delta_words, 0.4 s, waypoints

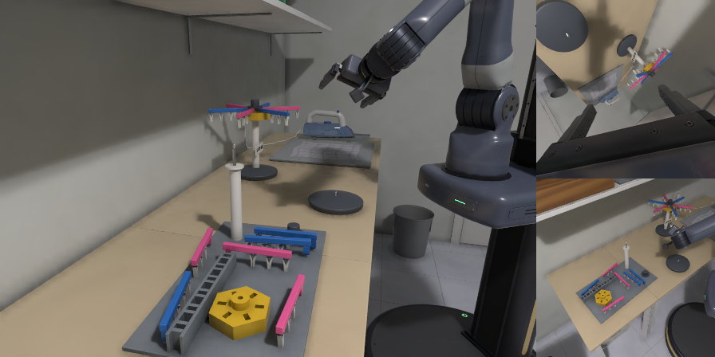R 192 87 952, -29 47 83, -91 -40 -9, 110. Base. Camera 1178, 0 31 95, 100 0 0

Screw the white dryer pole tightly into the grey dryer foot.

R right 0 tipaway 0 B563558501
